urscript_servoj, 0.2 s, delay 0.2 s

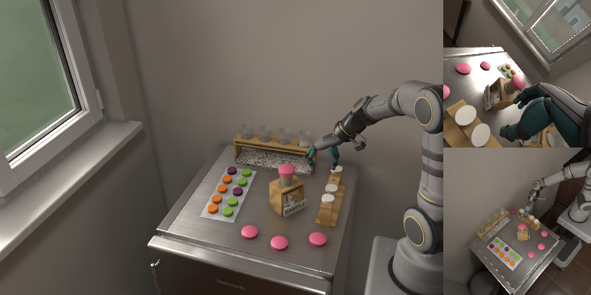R joints 52 5 -4 120 48 46 -93, 347 -255 165, 0 -1 -100, 100 9 0, 46, tips 13 10 105, 18 68 105, 3 68 105. Torso joints 574. Base. Camera 179 749 906, 37 -75 -55, -92 -39 -8
servoj([0.9115, 0.0858, -0.0736, 2.0966, 0.8332, 0.7993, -1.6283])
rq_move(110)
set_thumb([0.013, 0.010, 0.105])
set_index([0.018, 0.068, 0.105])
set_middle([0.003, 0.068, 0.105])
set_torso([0.574])
set_base([0.000, 0.000, 0.0000])

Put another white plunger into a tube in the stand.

servoj([0.9114, 0.0218, -0.0717, 2.3097, 0.9063, 0.8038, -1.8912])
set_index([0.018, 0.067, 0.105])
